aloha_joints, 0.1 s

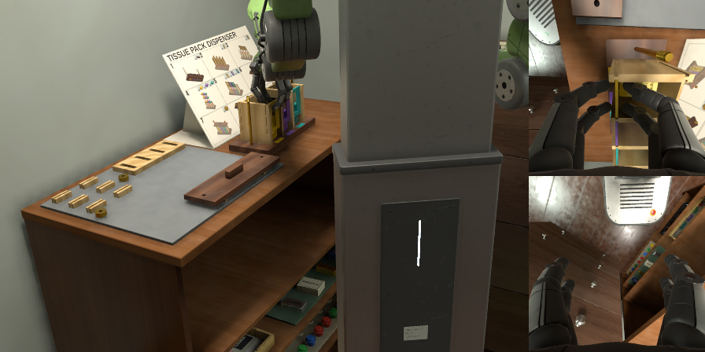R joints -17 -55 53 115 119 149 46, 261 -143 150, 0 0 -100, 0 100 0, 126, tips 18 -74 147, 18 74 147, -18 74 147, -18 -74 147. L joints 5 -2 52 57 130 136 1, 528 232 133, 0 -1 -100, 55 84 -1, 16, tips 19 15 147, 18 -16 146, -18 -15 146, -18 15 146. Torso joints 764. Base. Camera -1165 267 672, 91 0 -41, -3 -100 -7
[0.083, -0.039, 0.907, 0.996, 2.265, 2.369, 0.023, 0.12, 0.019, 0.015, 0.147, 0.018, -0.016, 0.146, -0.018, -0.015, 0.146, -0.018, 0.015, 0.146, -0.295, -0.961, 0.928, 2.008, 2.078, 2.598, 0.806, 1.00, 0.018, -0.074, 0.147, 0.018, 0.074, 0.147, -0.018, 0.074, 0.147, -0.018, -0.074, 0.147, 0.764, 0.000, 0.000, 0.000]

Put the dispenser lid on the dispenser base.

[0.083, -0.039, 0.908, 0.996, 2.264, 2.369, 0.022, 0.13, 0.019, 0.016, 0.147, 0.018, -0.016, 0.146, -0.018, -0.016, 0.146, -0.018, 0.017, 0.146, -0.295, -0.961, 0.928, 2.008, 2.078, 2.597, 0.806, 1.00, 0.018, -0.074, 0.147, 0.018, 0.074, 0.147, -0.018, 0.074, 0.147, -0.018, -0.074, 0.147, 0.764, 0.000, 0.000, 0.000]
